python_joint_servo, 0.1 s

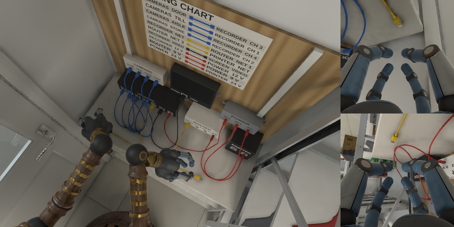R joints -32 11 1 102 -48 -112 34, 606 -147 152, 27 -64 -72, 85 -19 49, 33, tips 0 -27 179, 26 1 179, 1 26 179, -26 0 179. L joints -38 -2 29 115 -40 -93 14, 604 346 133, 36 60 -72, -86 -8 -50, 33, tips 0 27 179, 27 0 179, 0 -27 179, -26 0 179. Torso joints 530. Base. Camera 409 -166 1264, 33 17 -93, 48 -88 0
right.servo_j([-0.564, 0.199, 0.014, 1.785, -0.846, -1.960, 0.587])
right.gripper.move(0.033)
right.move_thumb(0.000, -0.027, 0.179)
right.move_index(0.026, 0.001, 0.179)
right.move_middle(0.001, 0.026, 0.179)
right.move_ring(-0.026, 0.000, 0.179)
left.servo_j([-0.661, -0.030, 0.499, 2.009, -0.693, -1.624, 0.253])
left.gripper.move(0.033)
left.move_thumb(0.000, 0.027, 0.179)
left.move_index(0.027, 0.000, 0.179)
left.move_middle(0.000, -0.027, 0.179)
left.move_ring(-0.026, 0.000, 0.179)
torso.move(0.530)
base.move(0.000, 0.000, 0.000)

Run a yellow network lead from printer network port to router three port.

right.servo_j([-0.596, 0.241, 0.105, 1.665, -0.849, -1.972, 0.716])
right.move_thumb(0.000, -0.026, 0.178)
right.move_index(0.026, 0.001, 0.178)
right.move_middle(0.000, 0.026, 0.178)
right.move_ring(-0.026, -0.001, 0.179)
left.servo_j([-0.657, 0.041, 0.498, 1.908, -0.774, -1.683, 0.363])
left.gripper.move(0.034)
left.move_middle(0.000, -0.026, 0.179)
